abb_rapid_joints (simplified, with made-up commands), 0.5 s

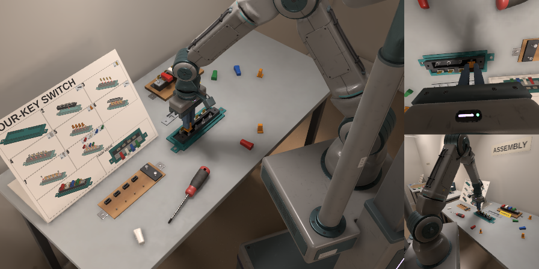R joints -37 33 17 109 -14 40 32, 368 371 73, -1 0 -100, -50 86 0, 9. Torso joints 493. Base. Camera -538 646 1076, 63 -22 -75, -33 -95 1
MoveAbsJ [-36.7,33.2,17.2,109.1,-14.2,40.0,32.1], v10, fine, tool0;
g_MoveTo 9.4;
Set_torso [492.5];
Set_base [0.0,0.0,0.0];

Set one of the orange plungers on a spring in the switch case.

MoveAbsJ [-37.0,34.0,16.9,109.2,-14.6,39.0,32.3], v10, fine, tool0;
g_MoveTo 0.0;
Set_base [0.1,0.0,0.0];
